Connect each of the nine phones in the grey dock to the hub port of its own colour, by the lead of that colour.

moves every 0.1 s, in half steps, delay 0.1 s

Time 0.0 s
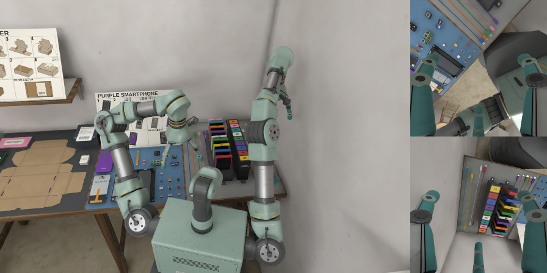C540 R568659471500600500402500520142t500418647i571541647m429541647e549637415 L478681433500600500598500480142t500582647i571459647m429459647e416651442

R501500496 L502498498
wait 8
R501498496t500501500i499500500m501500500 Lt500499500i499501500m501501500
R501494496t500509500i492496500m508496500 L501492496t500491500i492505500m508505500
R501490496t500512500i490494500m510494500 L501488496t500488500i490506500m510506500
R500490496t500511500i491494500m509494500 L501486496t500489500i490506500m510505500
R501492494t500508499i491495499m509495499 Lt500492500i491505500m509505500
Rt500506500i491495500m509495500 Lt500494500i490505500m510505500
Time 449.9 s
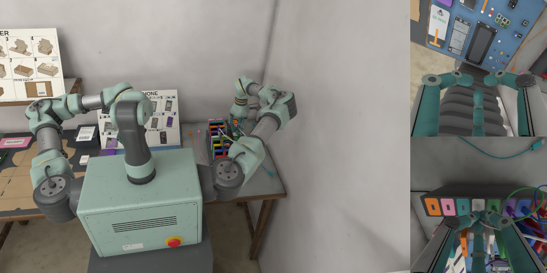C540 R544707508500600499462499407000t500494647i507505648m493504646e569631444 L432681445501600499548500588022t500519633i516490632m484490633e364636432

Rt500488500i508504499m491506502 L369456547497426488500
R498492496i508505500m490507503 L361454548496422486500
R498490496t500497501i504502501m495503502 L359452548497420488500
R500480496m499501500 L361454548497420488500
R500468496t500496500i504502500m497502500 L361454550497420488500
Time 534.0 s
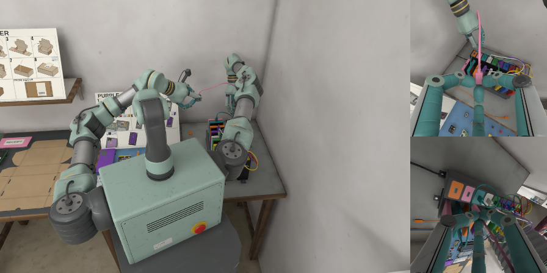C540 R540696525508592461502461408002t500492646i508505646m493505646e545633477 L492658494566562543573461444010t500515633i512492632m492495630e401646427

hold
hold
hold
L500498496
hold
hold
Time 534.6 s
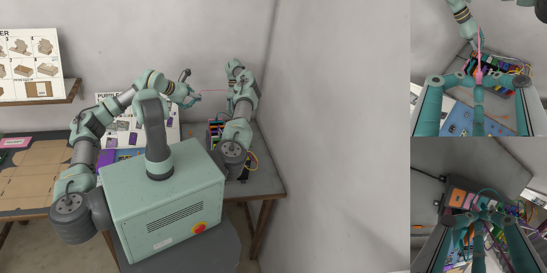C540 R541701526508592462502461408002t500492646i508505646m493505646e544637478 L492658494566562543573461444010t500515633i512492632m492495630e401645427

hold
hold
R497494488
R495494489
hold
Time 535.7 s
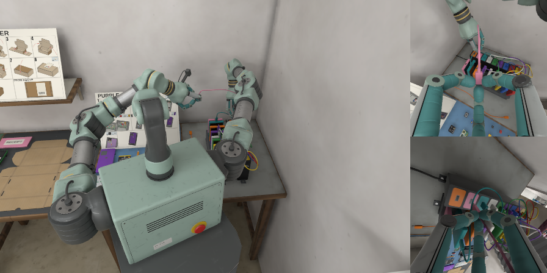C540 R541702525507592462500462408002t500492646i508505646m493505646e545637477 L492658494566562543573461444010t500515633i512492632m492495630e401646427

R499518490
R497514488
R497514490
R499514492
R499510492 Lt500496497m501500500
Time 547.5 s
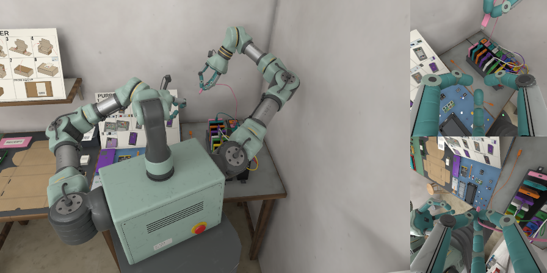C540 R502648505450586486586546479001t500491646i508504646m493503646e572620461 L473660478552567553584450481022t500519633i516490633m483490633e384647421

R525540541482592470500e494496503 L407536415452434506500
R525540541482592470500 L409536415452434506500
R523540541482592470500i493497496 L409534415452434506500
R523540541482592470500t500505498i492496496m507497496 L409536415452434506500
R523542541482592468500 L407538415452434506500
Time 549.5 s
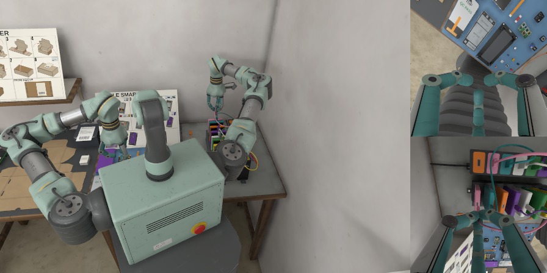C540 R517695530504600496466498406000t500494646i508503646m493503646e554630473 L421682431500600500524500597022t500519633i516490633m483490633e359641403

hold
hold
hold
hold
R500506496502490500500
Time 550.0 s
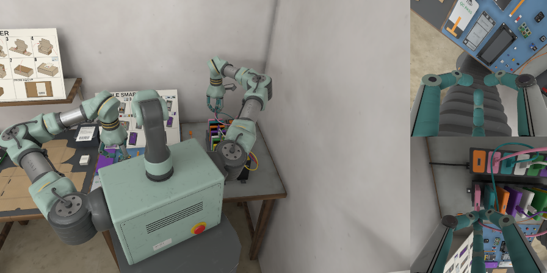C540 R516696530503600497466498406000t500494646i508503646m493503646e555631473 L421683431500600500524500597022t500519633i516490633m483490633e359641403

R498514496504480500500
R498520496504478500500
R496520497504484500500
R495518495
R497516494
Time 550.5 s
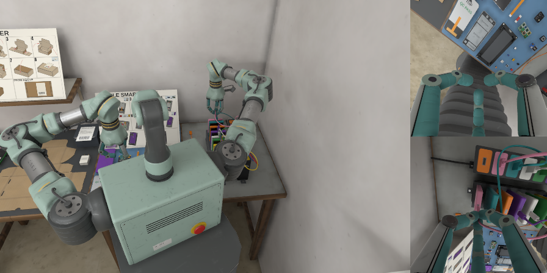C540 R516699530504600499475500403000t500494646i508503646m493503646e555632473 L421682431500600500524500597022t500519633i516490633m483490633e359641403

R500514496
R500512496
hold
hold
hold
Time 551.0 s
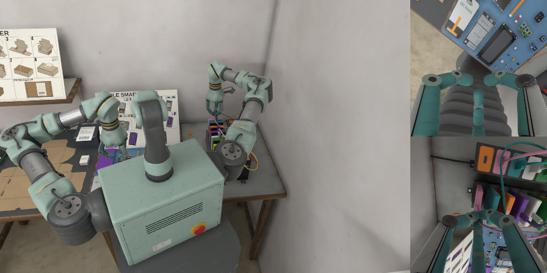C540 R516701530504600500476501403000t500494646i508503646m493502646e555633473 L421682431500600500524500597022t500519633i516490633m483490633e359641403

R504514500
R508518499
R508522497
R508526497
L500498500
hold
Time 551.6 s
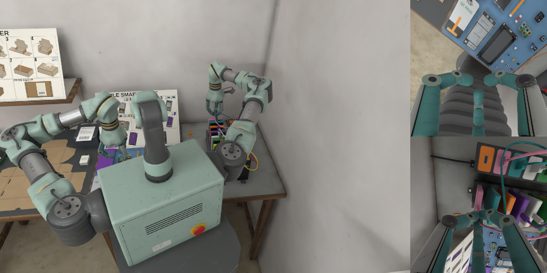C540 R516701530504600500476501403000t500494645i508503646m493503646e555634474 L420682431500600500524500597022t500519633i516490633m483490633e359641403

R506518499
hold
hold
R506512497 L513510506498496498500t500498499i498501499m502501499
R504508498 L526524517495490495500t500496498i495503497m505503497
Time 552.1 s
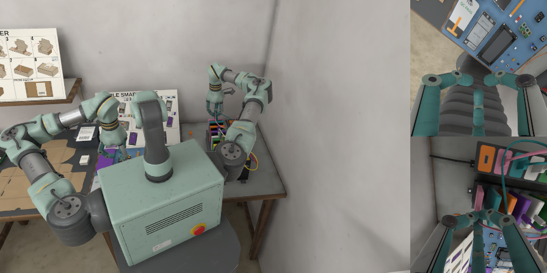C540 R516702530503600500476501403000t500494645i508503646m493503646e555634474 L420682431500600500524500597022t500519633i516490633m483490633e359641403

R502502498t500503498i493497496m506498496 L553552534493482489500t500498500i498501499m502501499
R500498498t500495500i501502499m498502499 L575574549490472485500t500500501i500500501m500500501e554592544
R500496498t500489501i507505500m492506501 L594594561488466481500e569610548
Rt500489501i508506501m491506501 L603602564485462478500e580620544
Rt500491501i508506501 L603602562487462477500
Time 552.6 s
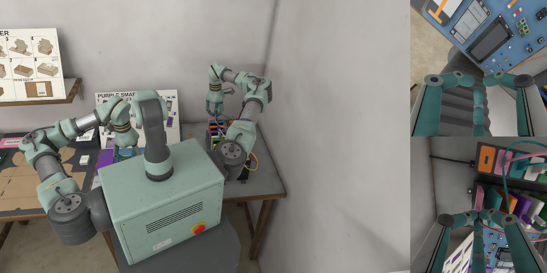C540 R516703530504600499476500403009t500487646i511506645m490506646e555634474 L432694439509599494510505599018t500517633i515492633m485491633e366652409

R499488494t500497501i503502501m497502501 L592594555487464479500
R497478494 L569572540492472485500
R499466494t500496500i504502500m495503500 L546548527495480491500
R498448496t500487500i512507500m488507500 L524524513
R500432496t500479500i519511500m482511500
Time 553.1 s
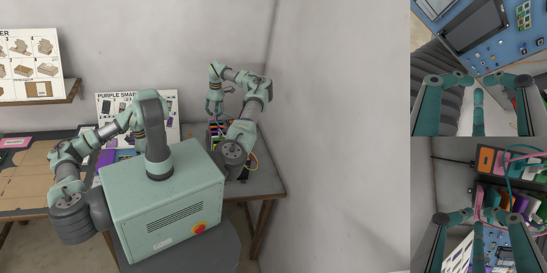C540 R516700530504600499476500403024t500480647i517510646m483510646e555633473 L448710449521597490491512599018t500517633i515491633m485491633e380670414

R498418496t500477500i521512500m479512500
R500410496
R503408496 L500498496
R509406495
R519406492
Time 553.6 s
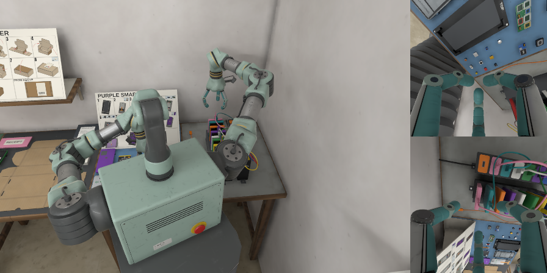C540 R516684530504600499476500403075t500454647i539522647m461523647e555626472 L449711449522597490490512599018t500517633i515491633m485491633e381671415

R527406491
R533406488
R532408486t500504500i496498500m504498500
R520416481498500500500t500512500i490494500m510494500
R499424476496502502500t500512500i490494500m510494500
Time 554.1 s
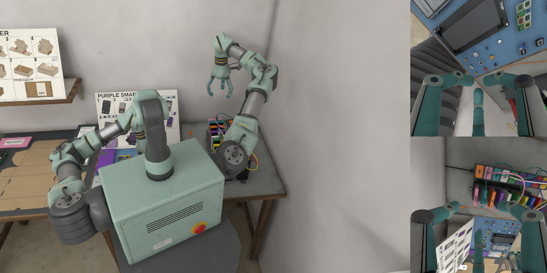C540 R522667529504600499476500403072t500456647i538522646m462522647e556617469 L449711449522597490490512599018t500517633i515491633m485491633e381671415

R455444461488506503500t500512500i490494500m510494500
R413464448485512506500t500503499i496498499m504498499
R377480435479514509500t500507498i492495498m508495498
R356492427477516511500t500501500i499500500m501500500
R347496422475518511500t500505499i496498499m504498499
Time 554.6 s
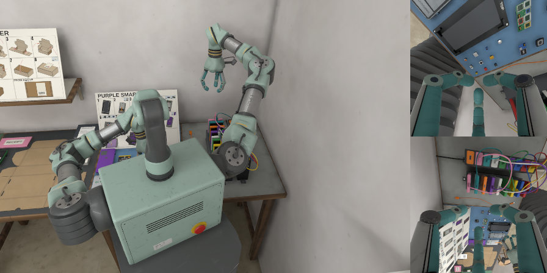C540 R509659521500600491471491405044t500470646i526515645m474515646e552611469 L449711449522597490490512599018t500517633i515491633m485491633e381671415

R345498421473518511500t500499501i501501501m500500501
R345498421473518511500t500502500i497498500m503498500
R343498421473518513500t500498501i501500501m499501501
R343498423475518513500
R345498423475518513500
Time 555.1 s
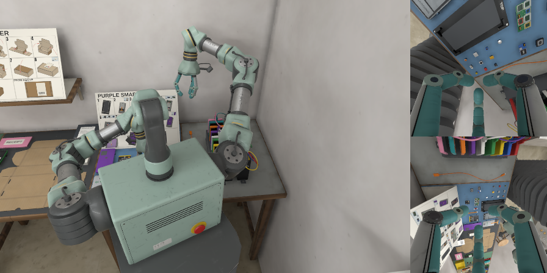C540 R479658506490596475461473412042t500471646i525514646m475514646e539613474 L449711449522597490490512599018t500517633i515491633m485491633e381671415

R360498429477516511500m499500500
R381498438479514511500
R418498456
R450498472491506505500
hold
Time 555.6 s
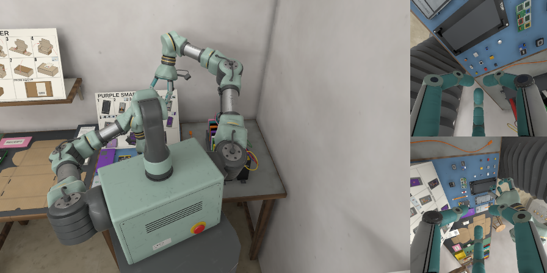C540 R455658494482591464455459420044t500470647i526514646m474515646e525618477 L448711449522597490490512599018t500517633i515491633m485491633e381671415

hold
hold
hold
B500500499
B500501493
B500504481
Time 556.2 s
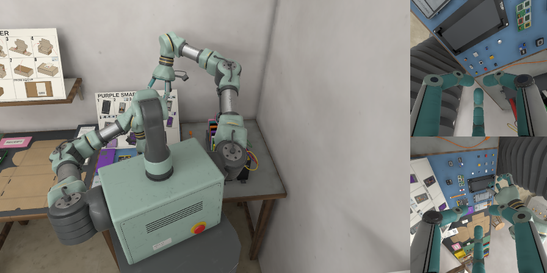C540 R454658494481591462455458421044t500470647i526514646m474515646e523618478 L449711449522597490490512599018t500517633i515491633m485491633e381671415

B500507466
B500509452
B500511440
B500513431
B501514425
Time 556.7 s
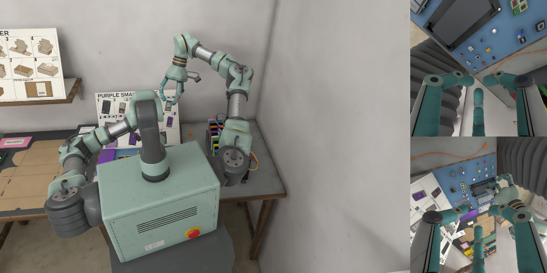C540 R469658494476591465445458428044t500470647i526514646m474515646e536618469 L458711451520597488503512599018t500517633i515491633m485491633e386671425

B501515422
B501515422
B500514425
B500512431
B500511439
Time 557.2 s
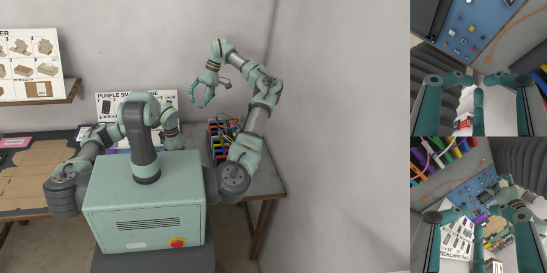C540 R499658488467591473428458445044t500470647i526514646m474515646e557618446 L477711450516597483529512595018t500517633i515491633m485491633e402671444

B500509450
B500507463
B500504477
hold
hold
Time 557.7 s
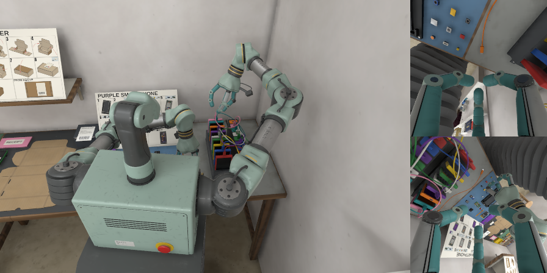C540 R517658481463591479420458458044t500470647i526514646m474515646e567618430 L489711446513597480544512589018t500517633i515491633m485491633e413671454

hold
R498496496
hold
hold
hold
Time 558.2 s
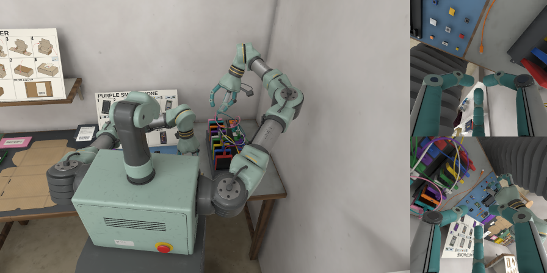C540 R517658481463591479420458458044t500470647i526514646m474515646e567618430 L489711446513597480544512589018t500517633i515491633m485491633e414671454

L501514494
L509534489
L520574479
L529604470
L532620466
L530612468
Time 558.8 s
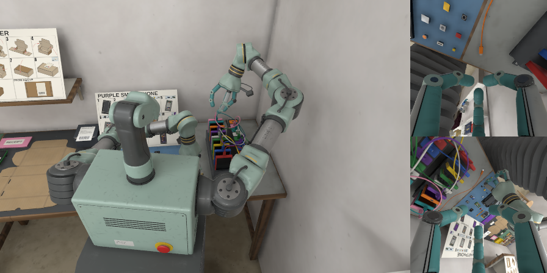C540 R517658481463591479420458458044t500470647i526514646m474515646e567618430 L491720444513597480544512589018t500517633i515491633m485491633e415677452

L519582477
L510548485
hold
L500506496
hold
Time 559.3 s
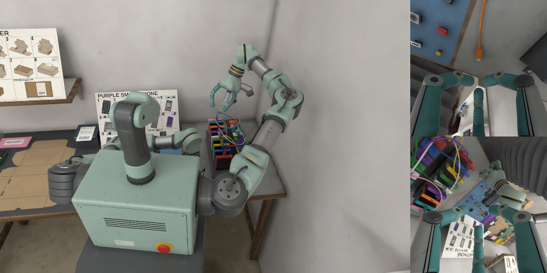C540 R517658481463591479420458458044t500470647i526514646m474515646e567618430 L496735440513597480544512589018t500517633i515491633m485491633e419686447

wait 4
L500496498
hold
hold
L498496498
hold
hold
L493514505
L489534511500502500500e495522489
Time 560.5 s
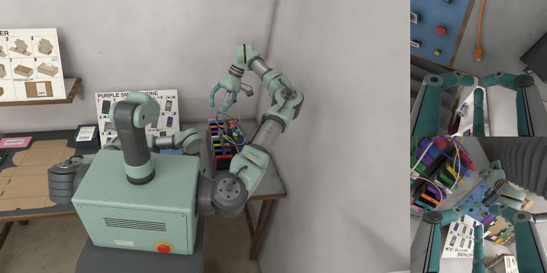C540 R517658481463591479420458458044t500470647i526514646m474515646e567618430 L496735440513597480544512589018t500517633i515491633m485491633e419686447

L484554516500504500500
L484560518
L488554514500504498500
L491544509
L494532503
